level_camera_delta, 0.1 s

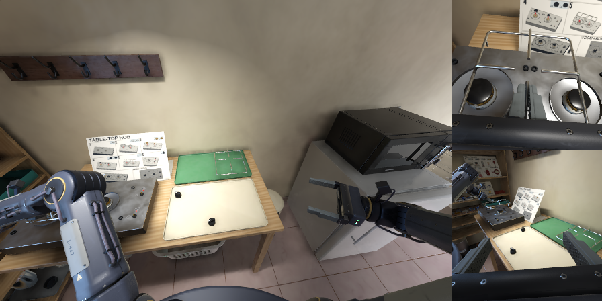R 283 412 300, -90 12 43, 43 -3 90, 110. L -697 554 380, -12 66 74, 99 0 16, 5. Base. Camera 727, 0 61 79, 100 0 0

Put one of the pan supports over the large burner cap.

R500500500 L449501482501499501495 B500500500
